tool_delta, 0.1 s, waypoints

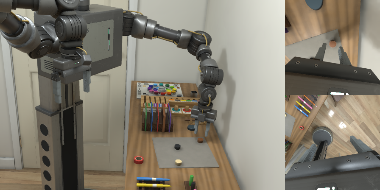R -198 427 990, 0 100 0, -59 0 -81, 110. L 319 777 1413, 0 100 0, 91 0 -42, 40. Base. Camera 833, 2 39 92, 100 -5 0

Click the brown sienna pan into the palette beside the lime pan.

R500501500 L500499502500500500500 B500500500
